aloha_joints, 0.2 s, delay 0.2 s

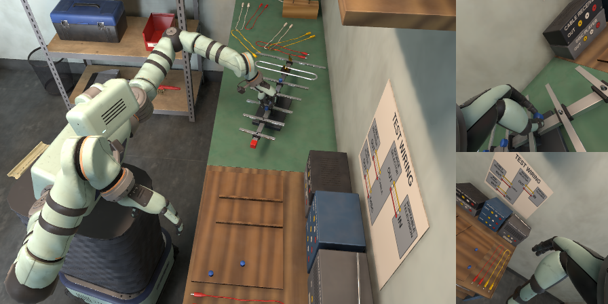R joints 140 80 -54 90 158 -151 107, 483 -264 454, 0 0 -100, 100 0 0, 81, tips 13 -10 103, 18 89 104, 3 90 105. L joints 113 113 -93 107 102 -63 53, 549 476 136, 0 -1 -100, -98 -21 0, 4, tips 13 -27 104, 13 -50 105, 5 -38 53. Torso joints 95. Base. Camera 747 -603 1134, -20 62 -76, 95 31 -1
[1.978, 1.976, -1.629, 1.863, 1.788, -1.106, 0.919, 0.05, 0.013, -0.027, 0.104, 0.013, -0.050, 0.105, 0.005, -0.038, 0.053, 2.444, 1.395, -0.949, 1.569, 2.756, -2.641, 1.862, 1.00, 0.013, -0.010, 0.103, 0.018, 0.089, 0.104, 0.003, 0.090, 0.105, 0.095, 0.000, 0.000, 0.000]

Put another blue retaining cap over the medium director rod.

[1.934, 1.985, -1.644, 1.728, 1.857, -1.030, 0.719, 0.00, 0.014, -0.035, 0.102, 0.014, -0.043, 0.103, 0.005, -0.038, 0.053, 2.445, 1.395, -0.950, 1.569, 2.757, -2.642, 1.862, 1.00, 0.013, -0.010, 0.103, 0.018, 0.089, 0.104, 0.003, 0.090, 0.105, 0.095, 0.000, 0.000, 0.000]
